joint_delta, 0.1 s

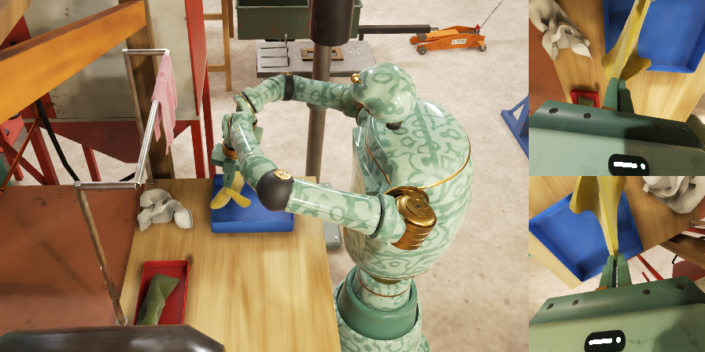R joints 85 39 -64 112 131 -139 43, 474 -179 199, 17 -3 -99, 96 -21 17, 4. L joints 112 0 -100 78 127 -97 5, 502 -63 199, 17 -2 -99, -96 20 -17, 2. Torso joints 330. Base. Camera 403 1072 1235, 0 -75 -66, -100 1 0

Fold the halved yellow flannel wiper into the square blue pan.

R460529550505480490392496 L514465484490502513582498 B500500500
